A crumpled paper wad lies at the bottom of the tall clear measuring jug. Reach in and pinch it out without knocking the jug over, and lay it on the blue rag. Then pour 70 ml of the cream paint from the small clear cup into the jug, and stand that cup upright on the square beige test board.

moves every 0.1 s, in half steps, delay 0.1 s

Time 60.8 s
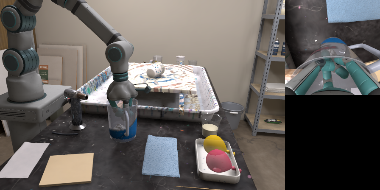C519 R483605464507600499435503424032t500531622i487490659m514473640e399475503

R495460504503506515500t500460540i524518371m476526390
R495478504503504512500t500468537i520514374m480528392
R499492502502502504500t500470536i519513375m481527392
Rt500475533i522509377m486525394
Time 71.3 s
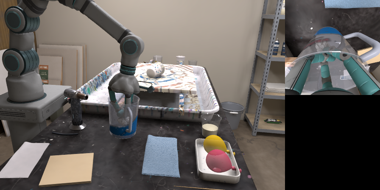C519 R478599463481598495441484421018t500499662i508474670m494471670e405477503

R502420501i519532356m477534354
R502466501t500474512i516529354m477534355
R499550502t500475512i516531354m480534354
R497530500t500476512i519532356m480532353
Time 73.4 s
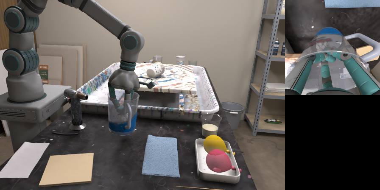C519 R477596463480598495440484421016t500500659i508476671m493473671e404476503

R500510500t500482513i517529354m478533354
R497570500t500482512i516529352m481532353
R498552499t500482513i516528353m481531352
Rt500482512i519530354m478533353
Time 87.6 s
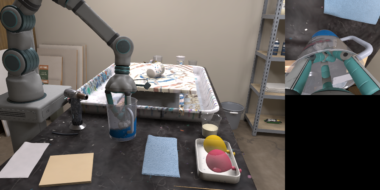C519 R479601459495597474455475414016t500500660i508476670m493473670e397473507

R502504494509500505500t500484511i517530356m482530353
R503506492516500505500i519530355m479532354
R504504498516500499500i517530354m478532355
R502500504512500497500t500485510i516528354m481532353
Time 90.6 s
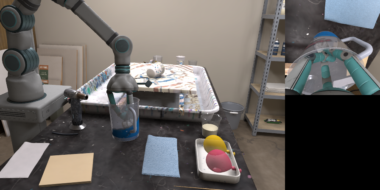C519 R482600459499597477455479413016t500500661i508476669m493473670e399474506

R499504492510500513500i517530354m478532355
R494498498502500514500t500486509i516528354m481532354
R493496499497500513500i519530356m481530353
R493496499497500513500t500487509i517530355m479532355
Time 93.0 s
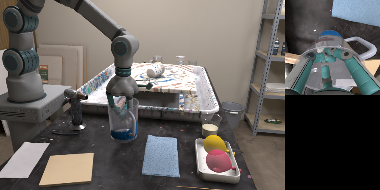C519 R481600460495600500457497410016t500501661i508477669m493474669e402475501

R500502500t500487509i517529355m478531356
R500502503500500500500t500486509i519529356m481531354
R501502506495500504500t500485509i516527355m482529354
R502504504490500503500t500485509i517529355m479532355
R501502498488500499500i516528356m478532356
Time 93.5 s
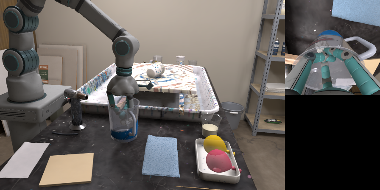C519 R481600461493600496457494410016t500501661i508477669m493474669e402475502

R502500494488500496500i516528355m481531355
R502498494488500493500i519530356m482530354
R504496495488498493500i517529355m479531355
R504494495488498493500t500485512i519529356m479531356
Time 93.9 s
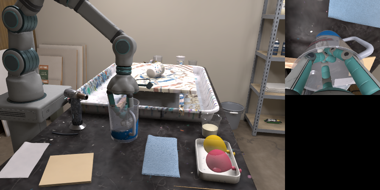C519 R482600459497599486456486411015t500501658i508477669m492474669e399474504

R502494494489500494500i516527355m482531354
R501496496494500495500t500485513i517528355m482529353
Rt500485512i519529356m479531354
Ri517529355m479531356
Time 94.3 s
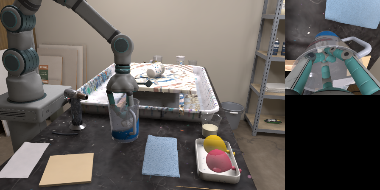C519 R482599458500598482456483412015t500501659i508477669m492474670e397473505

Rt500484513i519529356m482531354
R501500498502500501500t500484511i517528355m482529353
R504504495507500508500t500483513i519528356m479531354
R505504494509500512500i516527354m479531356
R498500496504500511500t500483512i519529356m482531354
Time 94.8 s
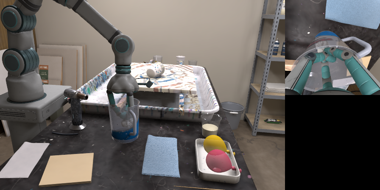C519 R482600458496599485457485411015t500501659i508477669m492474670e401475504

R494496498499500512500i516527355m482529353
R493496499496500515500t500483511i520529357m479531355
R496496499496500515500i517529357m479531356
R496496499497500513500i517529355m482531354
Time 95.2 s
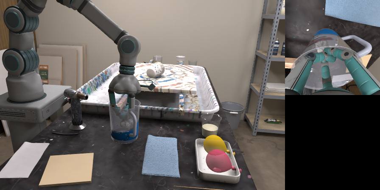C519 R481599457487598484458480411015t500501659i508477669m492474669e405476504

R496496499499500512500i520529357m482529354
Ri517529357m479531355
Ri517529355m478532356
Rt500484511i516527355m482531354
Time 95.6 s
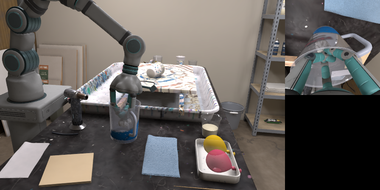C519 R480598457481597483459477412015t500500659i508477669m493474669e406477503

Rt500485511i517529355m482530354
Ri519529356m479532355
R502498501501500496500i517529357m478532356
R503496502503500492500t500486510i519530356m481531355
R504492501505500491500i516528355m482530354
R504490501503498490500t500487509i519530357m479532355
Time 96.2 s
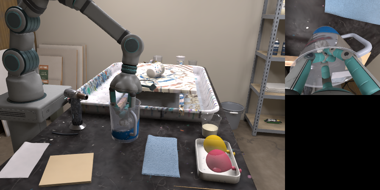C519 R481598457486598485458481411016t500500660i508476668m493474669e404476503

R503484500502498491500t500488509i516528356m478532357
R502480501i520530357m481531355
R502478501501500498500i517529357m482529354
R500478500t500488511i517528355m479531355
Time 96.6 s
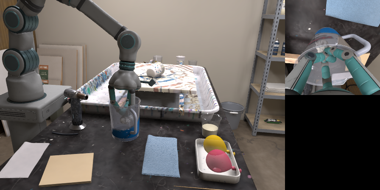C519 R482594458490599486458483411015t500502658i508478669m492475669e401474504

Rt500491508i516526355m479531356
Rt500492508i517528355m482530354
Rt500492507i516526355m482528353
Rt500491508i517527355m479530355
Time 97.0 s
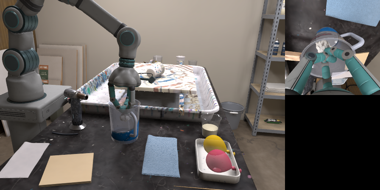C519 R481593457490599486458483411014t500503658i508479669m492476669e400474504

R501484498t500491507i519527356m478530356
R499446494t500491509i517527355m481529354
R497414490t500491508i516525355m479529356
R500406487i517527355m481529355
R516418477i516525355m482528354
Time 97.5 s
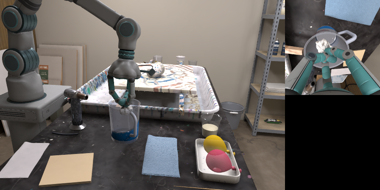C519 R481579456491599486458484411014t500504658i508479668m492477669e395471505

R539444457504502498500i519526357m482527354
R559472440505502496500i516525356m479529356
R570494433505500496500i520526357m482527354
R574504431505500496500i516525356m479529356
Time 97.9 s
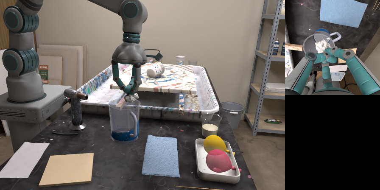C519 R489569448492599489457486411014t500504658i508480668m492477668e401473501

R577508430505500494500i519526357m481528356
R573514432503500492500i516525356m479529357
R565532439504500495500i519526358m479528356
R555556449502500497500i517526357m482526356
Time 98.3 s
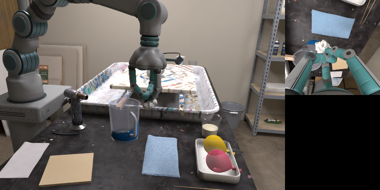C519 R507572431496600493457492410014t500504657i508480667m492477667e421489489

R535580464i519526358m479528357
R521594476i517526358
R516600479t500489511i519525358m482525356
R512592484t500490510i518524357m478527358
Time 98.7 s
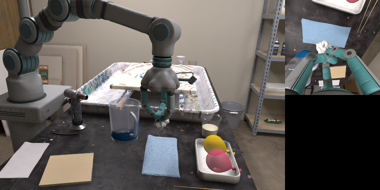C519 R515590423496600494457493410013t500506655i508482667m492479668e430500484

R507572491i519524358m481526358
R504554495t500491509i518524357m482524356
R501546498t500490510i519524358m479526357
R500540500t500491509i518524357m480525358
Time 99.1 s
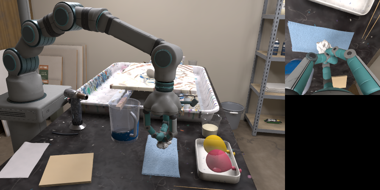C519 R516605421496600494457493410012t500507655i508482667m492479668e433506482

R500518500t500490510i519524358m482524356
R500504500t500491509i517524357m479526357
Ri519524358
Rt500491508i516522357m481526358
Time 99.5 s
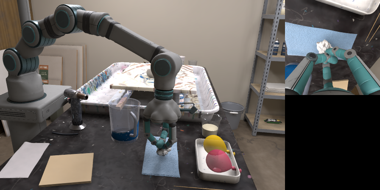C519 R516609421497600494457493410012t500507656i508483667m492480668e433507482

Ri520524358m479526357
Rt500492509i484518362m511520360
Rt500500508i463502385m537505381
Rt500514508i458495429m541499430
Rt500526503i477509494m521508494
Rt500526496i513527522m486524521
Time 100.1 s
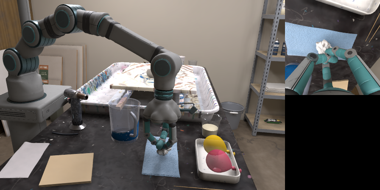C519 R516609421497600494457493410013t500509663i509483666m492480667e433507482

Ri511537527m485534527
Rt500506496i508524514m490523514
Rt500502498i501514503m495516505
Rt500501499i502506501m495512503
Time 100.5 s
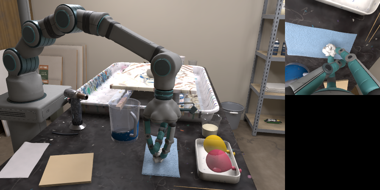C519 R516609421497600494457493410034t500535659i518514688m479508688e433507482

Ri503503501m494510503
Ri503500501
Rm499501500
Rm500498500
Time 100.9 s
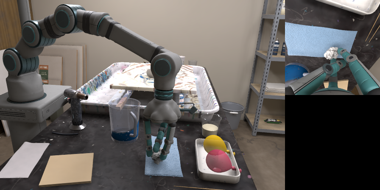C519 R516609421497600494457493410044t500535658i520519689m474519691e433507482

Ri500499500
Rm498498499
Rm498498499
Rm501497499
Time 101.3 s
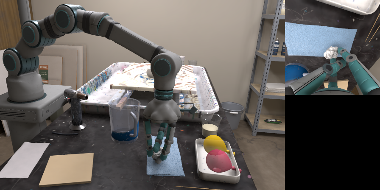C519 R516609421497600494457493410042t500535658i521518690m475516691e433507482

Rm501497499
R500496500m502497500
R498486496m502498500
R496472492
